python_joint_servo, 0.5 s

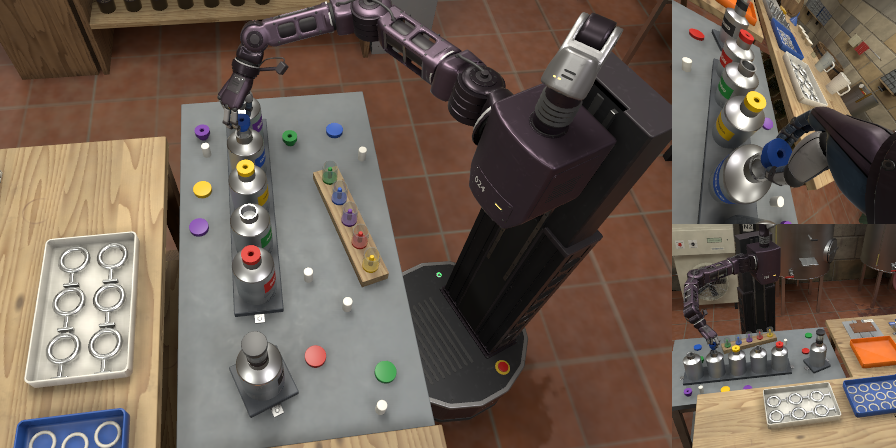R joints 94 83 -105 68 126 -56 -58, 453 -507 225, 0 1 -100, 87 49 0, 34, tips 13 14 105, 19 61 106, 5 61 105, -9 36 47, -18 35 43. Torso joints 701. Base. Camera 715 400 1250, -27 -45 -85, -88 47 4
arm.servo_j([1.635, 1.451, -1.833, 1.181, 2.200, -0.977, -1.004])
arm.gripper.move(0.034)
arm.move_thumb(0.013, 0.014, 0.105)
arm.move_index(0.019, 0.061, 0.106)
arm.move_middle(0.005, 0.061, 0.105)
arm.move_ring(-0.009, 0.036, 0.047)
arm.move_little(-0.018, 0.035, 0.043)
torso.move(0.701)
base.move(0.000, 0.000, 0.000)

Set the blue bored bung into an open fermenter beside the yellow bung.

arm.servo_j([1.621, 1.446, -1.834, 1.154, 2.213, -0.973, -1.028])
arm.gripper.move(0.019)
arm.move_thumb(0.013, 0.025, 0.103)
arm.move_index(0.019, 0.056, 0.104)
arm.move_middle(0.006, 0.056, 0.103)
